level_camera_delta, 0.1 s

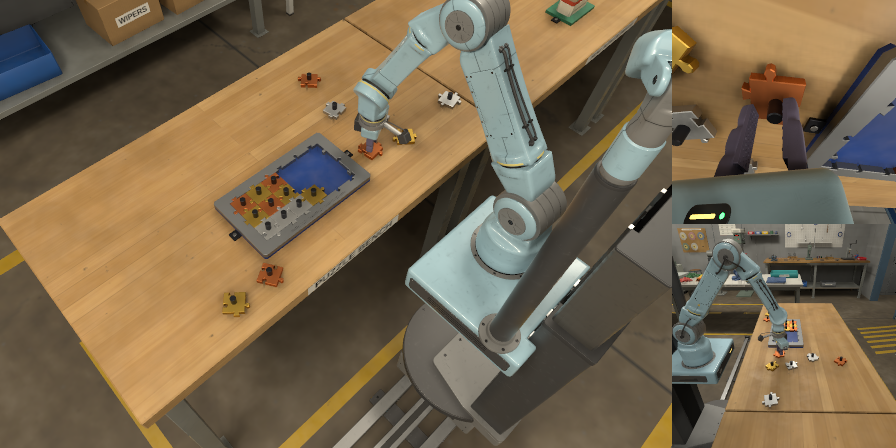R 100 1031 917, 0 100 0, -34 0 -94, 26. Base. Camera 1060, 1 84 55, 100 -1 0

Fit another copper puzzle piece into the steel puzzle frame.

R500501500500500500475 B500500500
